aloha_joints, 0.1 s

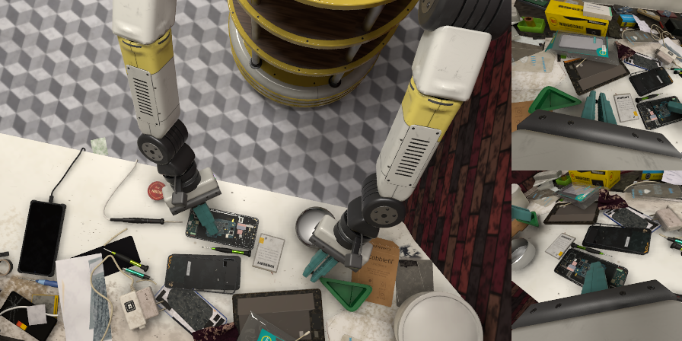R joints 13 61 4 85 88 21 47, 810 -128 22, 57 42 -70, 59 -80 0, 0. L joints -3 58 -9 81 88 15 73, 856 107 73, 63 -26 -74, -37 -93 1, 8. Camera 778 -36 1047, -11 -2 -99, -21 98 0
[-0.051, 1.020, -0.162, 1.416, 1.537, 0.268, 1.281, 0.07, 0.228, 1.067, 0.078, 1.489, 1.535, 0.365, 0.818, 0.00]

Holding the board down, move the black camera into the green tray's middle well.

[-0.051, 1.012, -0.153, 1.429, 1.704, 0.151, 1.224, 0.05, 0.224, 1.075, 0.074, 1.485, 1.526, 0.363, 0.827, 0.00]
